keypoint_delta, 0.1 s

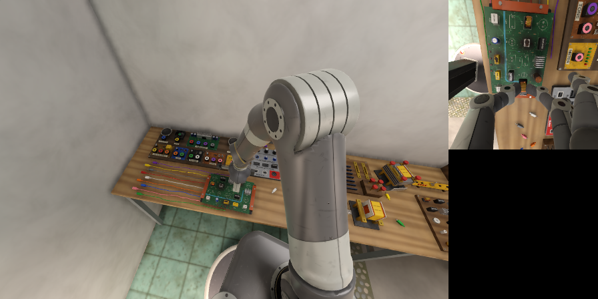R 69 794 384, 1 100 4, 23 -4 97, 6, tips 0 -15 175, 30 96 176, 0 14 177, -30 94 176. Base. Head 26 54. Camera 930, 0 80 60, 100 0 0

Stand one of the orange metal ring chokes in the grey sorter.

R556497531501500506498501495t500524487i500499501m500461477r500500500 B500500500 E499500
